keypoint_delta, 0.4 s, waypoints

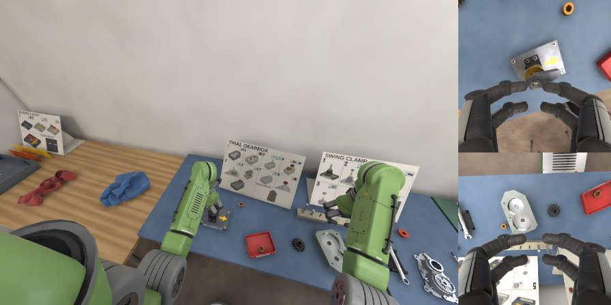R 407 600 281, 0 100 0, -97 0 24, 22, tips 18 -19 131, 18 19 130, -18 19 130, -18 -19 131. L -92 702 388, 0 100 0, 80 0 -60, 21, tips 18 18 131, 18 -18 131, -18 -18 131, -18 17 131. Base. Camera 830, 0 67 74, 100 0 0

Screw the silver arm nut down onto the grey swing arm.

R500500500500500499500500499t500500500i500500500m500500500r500500500 L512500497513500527488501471t500500500i500500500m500500500r500500500 B500500500
